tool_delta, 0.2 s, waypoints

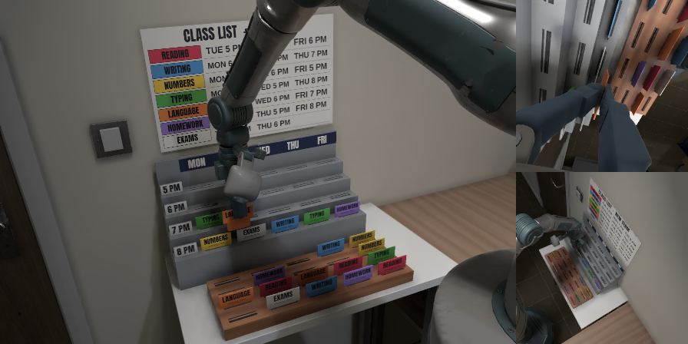R -75 445 820, -1 100 2, 35 2 -94, 1. Camera 591, -3 39 92, 100 7 0

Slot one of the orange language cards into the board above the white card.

R527465492502501500499
